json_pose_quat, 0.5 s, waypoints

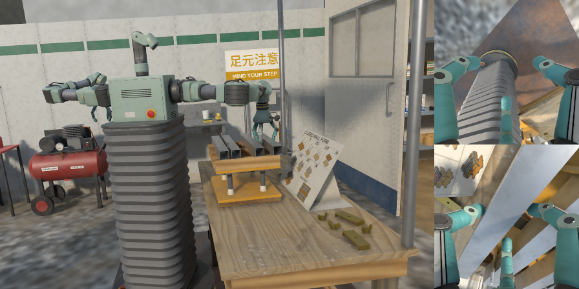R 64 -561 211, 2 0 -100, -34 94 -1, 68, tips 0 -43 146, 36 21 146, -36 21 146. L 350 423 314, 0 0 -100, 100 6 0, 84, tips 0 50 147, 43 -25 147, -43 -25 147. Base. Camera -1502 -667 537, 96 21 -21, 19 -98 -7
{"right": {"position": [0.064, -0.561, 0.211], "rotation": [0.010, -0.170, 0.985, -0.004], "gripper": 0.068, "thumb": [0.000, -0.043, 0.146], "index": [0.036, 0.021, 0.146], "middle": [-0.036, 0.021, 0.146]}, "left": {"position": [0.350, 0.423, 0.314], "rotation": [0.000, 0.685, 0.729, 0.002], "gripper": 0.084, "thumb": [0.000, 0.050, 0.147], "index": [0.043, -0.025, 0.147], "middle": [-0.043, -0.025, 0.147]}, "base": [0.000, 0.000, 0.000]}

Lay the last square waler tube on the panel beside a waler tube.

{"right": {"position": [0.066, -0.565, 0.226], "rotation": [-0.017, -0.154, 0.979, 0.133], "thumb": [0.000, -0.042, 0.146], "index": [0.037, 0.022, 0.146], "middle": [-0.035, 0.021, 0.147]}, "left": {"position": [0.349, 0.424, 0.314], "middle": [-0.044, -0.026, 0.147]}}
